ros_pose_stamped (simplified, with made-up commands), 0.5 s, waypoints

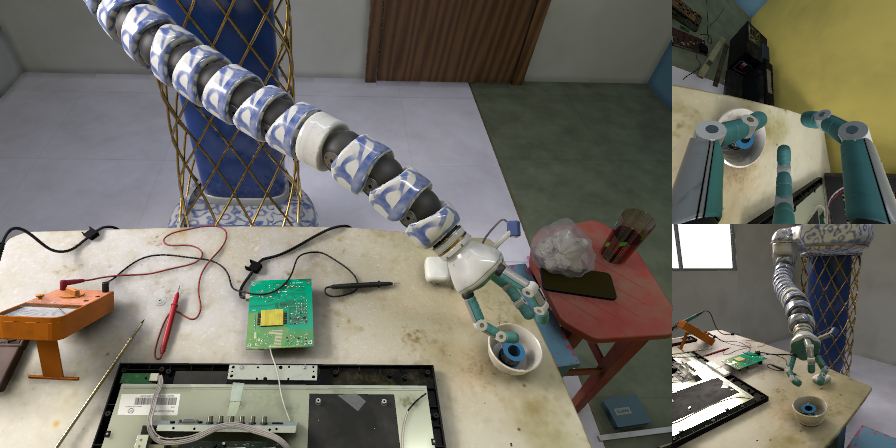R 825 630 118, 60 68 -41, 78 -42 46, 45, tips 0 -30 146, 26 15 147, -27 16 147. Camera 1216 318 749, -68 2 -73, 0 100 2
pose: {position: {x: 0.8255, y: 0.6303, z: 0.1183}, orientation: {x: -0.648, y: -0.533, z: -0.537, w: 0.087}}
gripper: {position: 0.0455}
thumb: {thumb_x: 0.0000, thumb_y: -0.0305, thumb_z: 0.1464}
index: {index_x: 0.0263, index_y: 0.0151, index_z: 0.1467}
middle: {middle_x: -0.0272, middle_y: 0.0156, middle_z: 0.1470}

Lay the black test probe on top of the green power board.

pose: {position: {x: 0.8258, y: 0.6300, z: 0.2111}, orientation: {x: -0.648, y: -0.534, z: -0.536, w: 0.086}}
gripper: {position: 0.0458}
thumb: {thumb_x: 0.0000, thumb_y: -0.0301, thumb_z: 0.1465}
index: {index_x: 0.0264, index_y: 0.0153, index_z: 0.1462}
middle: {middle_x: -0.0269, middle_y: 0.0156, middle_z: 0.1471}
